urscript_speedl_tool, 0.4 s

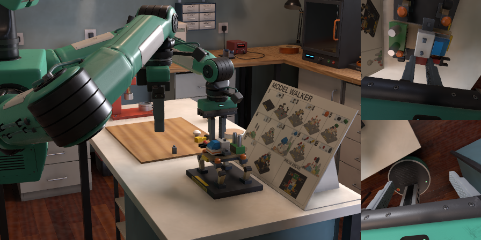R -51 315 1084, 0 100 0, 7 0 -100, 110. L 107 490 1472, 0 100 0, -92 0 -39, 21. Base. Camera 1425, 0 28 96, 100 1 0

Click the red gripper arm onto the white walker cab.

speedl(in_tool([0.000, 0.000, 0.000, 0.00, 0.00, 0.00]), a=5) # right
rq_move(0) # right
speedl(in_tool([-0.001, 0.002, -0.001, 0.01, 0.00, -0.02]), a=5) # left
rq_move(172) # left
set_base([0.000, 0.000, 0.000])
